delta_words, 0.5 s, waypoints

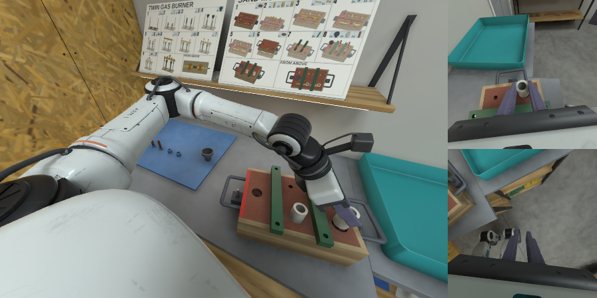R 396 280 -112, 0 100 0, 51 1 -86, 20. L 291 331 182, 67 72 -18, -25 0 -97, 30. Base. Head 45 38. Camera 478, 0 61 79, 100 0 0

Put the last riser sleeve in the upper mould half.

R right 0 L down 5 near 2 close 30 B500500500
